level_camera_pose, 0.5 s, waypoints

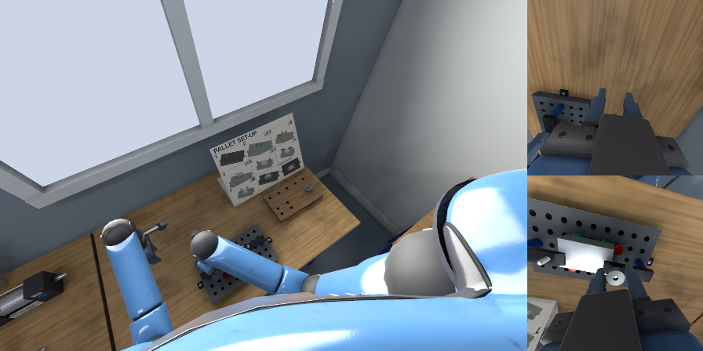R -156 795 172, 0 100 0, -56 0 -83, 38. L -390 780 199, 0 100 -1, -55 1 84, 34. Base. Camera 901, 0 82 57, 100 0 0
R461699293500600500444500417038 L402695300500600499445501584034 B500500500

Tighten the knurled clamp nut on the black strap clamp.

R461699293500600500444500417000
